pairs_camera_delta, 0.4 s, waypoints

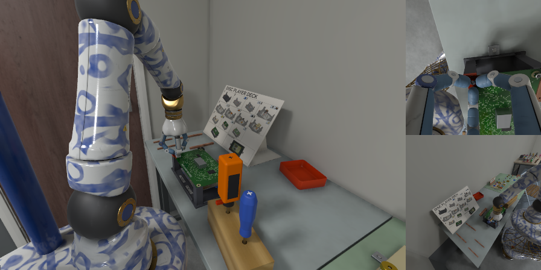R -100 73 738, 1 91 41, 98 7 -17, 12, tips 0 -14 132, 12 6 132, -12 7 132. Base. Camera 437, 0 -92 -40

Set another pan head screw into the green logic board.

position x=+1 y=-7 z=-3 grip=+3 thumb thumb_x=+0 thumb_y=-1 thumb_z=+0 index index_x=+1 index_y=+1 index_z=+0 middle middle_x=-1 middle_y=+0 middle_z=+0
